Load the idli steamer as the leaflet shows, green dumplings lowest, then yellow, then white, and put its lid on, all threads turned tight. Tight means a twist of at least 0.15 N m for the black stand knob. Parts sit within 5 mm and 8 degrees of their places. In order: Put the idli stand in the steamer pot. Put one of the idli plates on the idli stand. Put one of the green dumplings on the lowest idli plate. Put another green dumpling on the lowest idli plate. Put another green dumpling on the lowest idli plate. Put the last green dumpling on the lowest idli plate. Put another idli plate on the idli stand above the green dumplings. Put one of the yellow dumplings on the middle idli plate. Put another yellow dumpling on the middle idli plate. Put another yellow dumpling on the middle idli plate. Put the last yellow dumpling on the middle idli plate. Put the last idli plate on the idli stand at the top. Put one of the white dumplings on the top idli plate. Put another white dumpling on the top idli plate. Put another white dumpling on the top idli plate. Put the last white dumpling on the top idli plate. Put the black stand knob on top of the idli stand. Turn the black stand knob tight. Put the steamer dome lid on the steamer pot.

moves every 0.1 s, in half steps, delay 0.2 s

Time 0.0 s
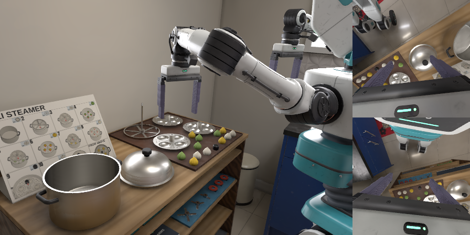C520 R610552499500600500415500448128e675498535 L507573463500600500415500448128e527510391

hold
R500494500 L500494500
R500482500e500482500 L500482500e500482500
R500464500e500464500 L500464500e500464500
R500454500e500456500 L500454500e500456500
R500450500e499456498 L500450500e503454501
R500454500e499458498 L500454500e502458499
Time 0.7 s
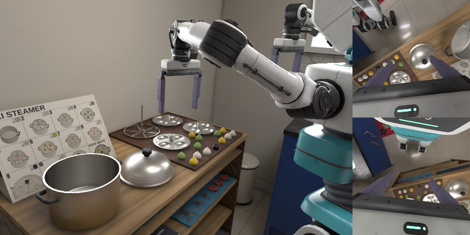C520 R610543499500600500415500448128e675492534 L507564463500600500415500448128e527504391

R500460500e500460500 L500460500e500462500
R500472500e501464502 L500472500e497464499
R500488500e501476504 L500488500e497476499
R500498500
hold
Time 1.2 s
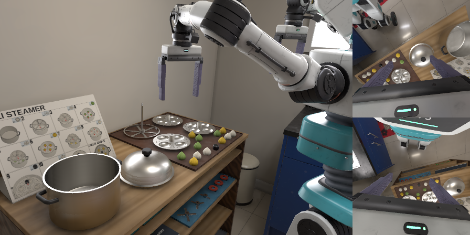C520 R610535499500600500415500448128e675482535 L507556463500600500415500448128e527494391

hold
hold
hold
L500498500 B507500505
B519500515
B533501526
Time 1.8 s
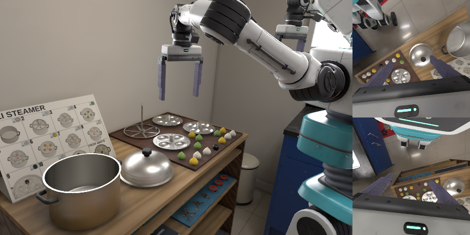C520 R610535499500600500415500448128e674482536 L507556463500600500415500448128e526494391

B545502535
L496504501 B554502541
L497502499 B558502545
B558502545
B555502543
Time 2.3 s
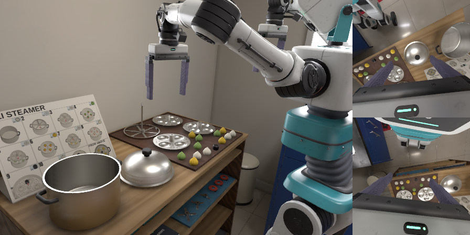C520 R586535514500600500423500436128e645482558 L489556464500600500423500436128e519494395

B548502538
B538501530
B525501520
B511500509
L504498499 B501500494
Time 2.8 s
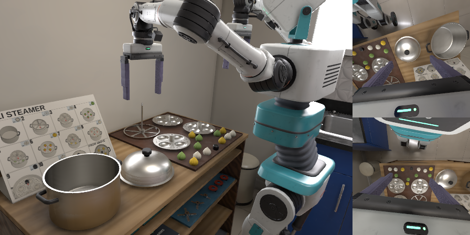C520 R562536525500600500432500427128e615482576 L472556462500600500432500427128e511494398

B498500476
R503500501 L501498504 B499500459
B501500447
L499500504 B501500441
B500500442
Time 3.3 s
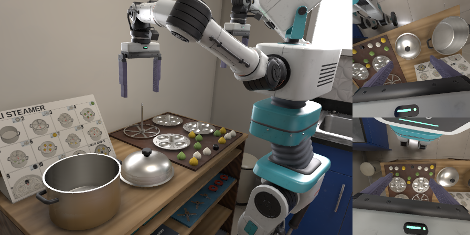C520 R567535529500600500426500433128e626482576 L472556475500600500426500433128e504494410

R502498499 B500500450
B501500464
B501500483
R497500499
L499500496
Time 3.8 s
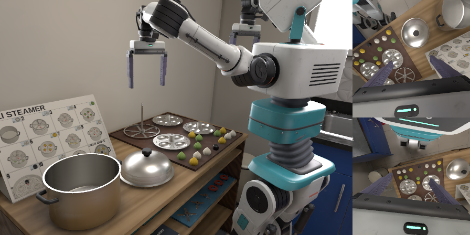C520 R578535539500600500415500448128e643482574 L475556503500600499415500448128e495493430

R499500498
hold
L500500500
hold
hold
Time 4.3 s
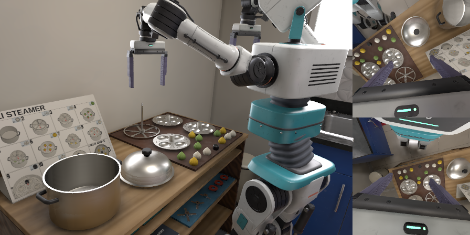C520 R577535538500600500415500447128e642482574 L474556502500600500415500447128e495494429

hold
R518502511500502500500
R539504522500506500500
R566506539500508500500
R588508552500510500500e594518529
R601510561500514500500e612526525
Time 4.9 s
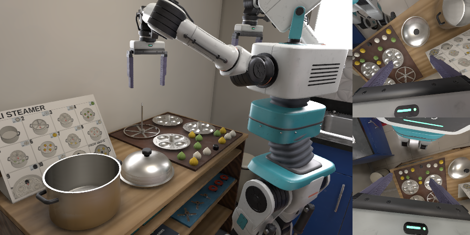C520 R586536543500600500413500451128e651484578 L474556501500600500415500448128e495494429

R608510562499514498500e617534519
R609510564499514498500e618542511
R609510564499514498500e616548500
R611510564501514497500e612552489
R611510564501514497500e607556480
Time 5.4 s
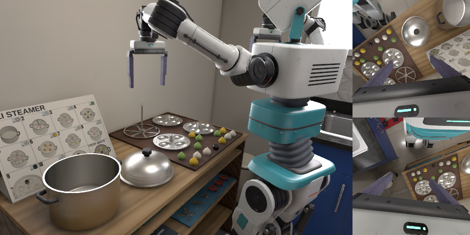C520 R615539561499600499407499463128e684494582 L474556502500600500415500448128e495494429

R611510566501516497500e600558472
R609510564499514498500e591556465
R598510559501512497500e580538456
R583508550501512497500e565516450
R558504535501508497500e543502460
